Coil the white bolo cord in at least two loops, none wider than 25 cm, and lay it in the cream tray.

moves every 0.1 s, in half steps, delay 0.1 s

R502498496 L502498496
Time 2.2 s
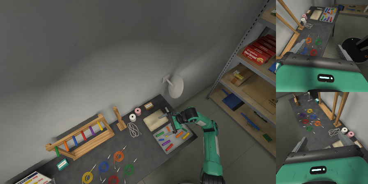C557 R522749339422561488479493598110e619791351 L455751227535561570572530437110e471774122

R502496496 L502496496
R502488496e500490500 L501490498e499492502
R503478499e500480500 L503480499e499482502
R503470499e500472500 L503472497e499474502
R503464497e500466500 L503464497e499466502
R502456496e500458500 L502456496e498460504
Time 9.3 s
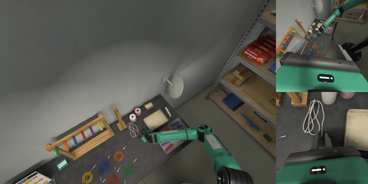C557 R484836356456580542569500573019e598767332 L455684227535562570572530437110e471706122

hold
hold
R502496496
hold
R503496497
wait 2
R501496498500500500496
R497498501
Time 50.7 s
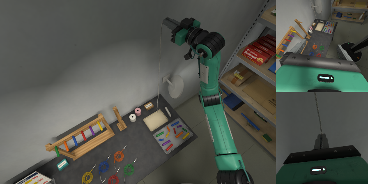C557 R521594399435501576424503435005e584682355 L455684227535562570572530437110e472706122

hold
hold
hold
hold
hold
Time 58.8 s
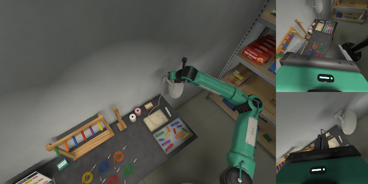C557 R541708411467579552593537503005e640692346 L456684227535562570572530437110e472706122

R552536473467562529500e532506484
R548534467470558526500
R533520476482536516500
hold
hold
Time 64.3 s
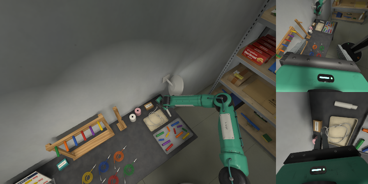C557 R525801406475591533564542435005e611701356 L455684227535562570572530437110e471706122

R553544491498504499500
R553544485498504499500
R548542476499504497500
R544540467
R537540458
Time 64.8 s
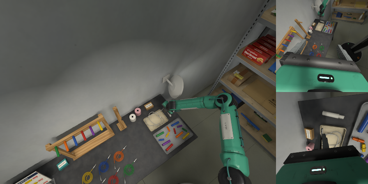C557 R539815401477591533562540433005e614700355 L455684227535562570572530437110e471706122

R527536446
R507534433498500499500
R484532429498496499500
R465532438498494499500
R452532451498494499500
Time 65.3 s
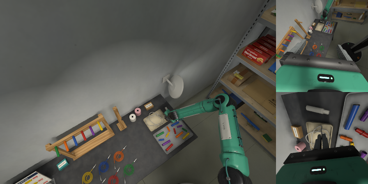C557 R537824385476592532564539434005e610704356 L455684227535562570572530437110e472706122

R447534471500494500500
R451536486500496500500e446538502
R460536495500496500500
R470530504500496500500
R485524509
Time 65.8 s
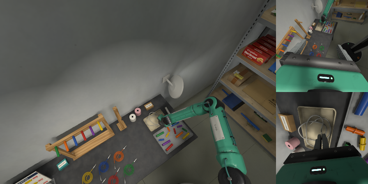C557 R524834383476592530567538436005e598713356 L455684227535562570572530437110e471706122

R492512512
R499504506
R502500501
hold
hold
hold
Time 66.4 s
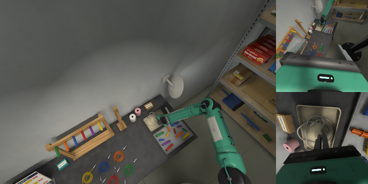C557 R523837385476592530567538437005e596715356 L455684227535562570572530437110e472706122

hold
R501498498
hold
hold
R501496498500500500512
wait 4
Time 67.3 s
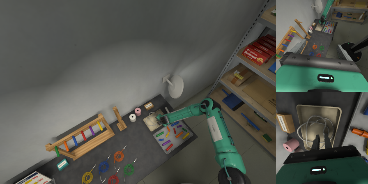C557 R523837385476592530567538437017e596715356 L455684227535562570572530437110e471706122

R504484495
R504470495
R502452496498502499500
R496442500496506498500
R476458518490512493500
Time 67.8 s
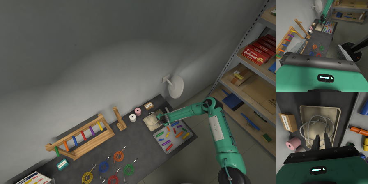C557 R523829384477593529567537435017e600711357 L455684227535562570572530437110e472706122

R456482537482516487500
R446494546478518485500
R446496546477520487500
R449496543479518488500
R457500540484514491500
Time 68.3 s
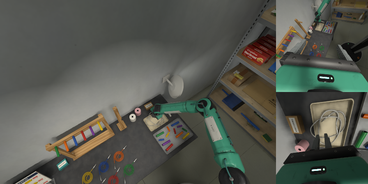C557 R511825396491599514558517420017e583719355 L455684227536562570572530437110e471706122

R465506537492510494500
R475512530497504497500
R485512524
R491508516
R497502507502502501500
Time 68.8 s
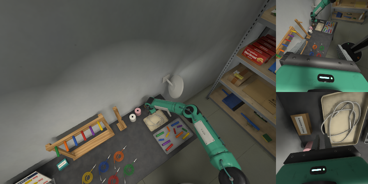C557 R503828405496600507554508416017e569728350 L455684227535562570572530437110e472706122

hold
hold
hold
hold
R505498498
R510500498
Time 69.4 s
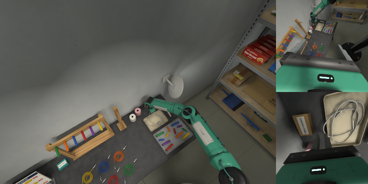C557 R503829406495600507553509416017e569728350 L455684227535562570572530437110e472706122

R512500499
R512502497
R512504497
R512504499
R510504498
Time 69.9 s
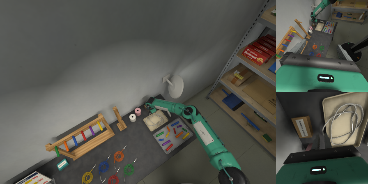C557 R505830406495600508553509416017e570728350 L455684227535562570572530437110e471706122

R508506497
R505506498
R501506498
R502508496
R502508496
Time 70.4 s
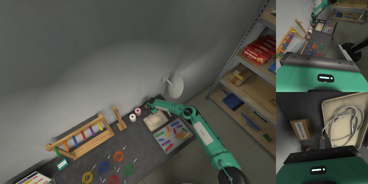C557 R506833406495600507553509416017e570730349 L455684227535562570572530437110e472706122

R502506496
R502506496
R503504497
hold
hold
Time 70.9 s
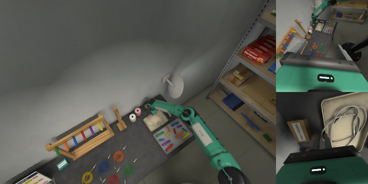C557 R507835406495600507553509416017e569732348 L455684227535562570572530437110e472706122

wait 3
R501494498
hold
hold
R502496496
hold
R502496496500500500483
hold
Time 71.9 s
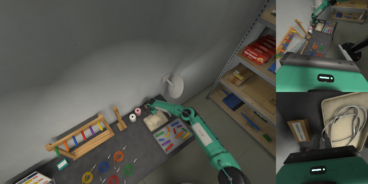C557 R506835406495600507553509416017e568731348 L455684227535562570572530437110e472706122

hold
hold
hold
hold
R506494492
R512492484e510484507
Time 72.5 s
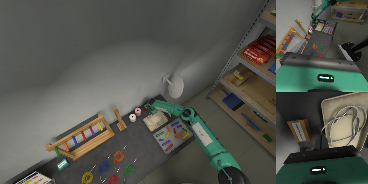C557 R506835406495600507553509416004e569731349 L455684227535562570572530437110e472706122

R518492475
R519494469
R518500471
R514504475
R509512484
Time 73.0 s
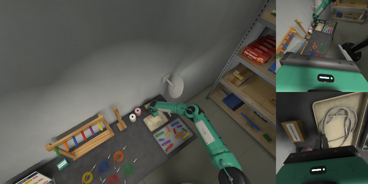C557 R510835399495600508553509416004e576726352 L456684227535562570572530437110e472706122

R506516492
R503514495
R502510496
hold
hold
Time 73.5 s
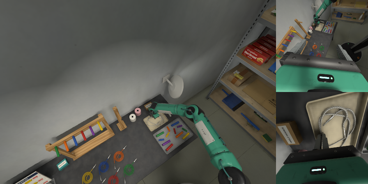C557 R511839398495600507553509416004e575728351 L455684227535562570572530437110e471706122

hold
hold
hold
hold
hold
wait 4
